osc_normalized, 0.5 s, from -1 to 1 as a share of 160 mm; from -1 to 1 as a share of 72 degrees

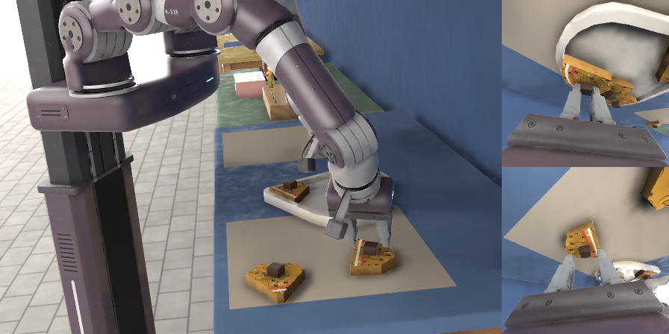R 549 -235 56, 1 51 -86, -100 1 0, 44. L 488 -7 71, 30 44 -85, -82 57 0, 21. Base. Camera 744 -1195 498, -36 88 -31, 93 35 -9

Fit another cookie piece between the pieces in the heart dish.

[-0.001, 0.003, 0.005, 0.000, 0.000, 0.000, 0.07, 0.000, 0.010, -0.001, 0.000, 0.000, 0.000, 0.60, 0.000, 0.000, 0.000]
